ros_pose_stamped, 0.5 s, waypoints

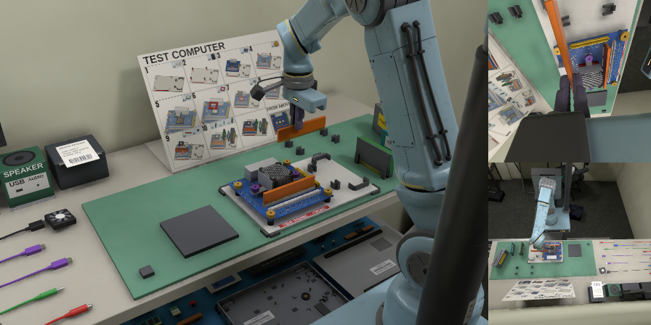R 501 -57 161, 1 0 -100, -100 3 -1, 5. Base. Camera -257 564 625, 73 -46 -50, -55 -84 -2
pose: {position: {x: 0.5012, y: -0.0575, z: 0.1608}, orientation: {x: -0.696, y: 0.718, z: -0.004, w: 0.001}}
gripper: {position: 0.0051}
base: {forward: 0.0000, left: 0.0000, turn_left: 0.000}

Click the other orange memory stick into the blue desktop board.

pose: {position: {x: 0.4175, y: 0.0218, z: 0.1273}, orientation: {x: -0.699, y: 0.715, z: -0.001, w: -0.001}}
gripper: {position: 0.0000}
base: {forward: 0.0000, left: -0.0004, turn_left: 0.000}
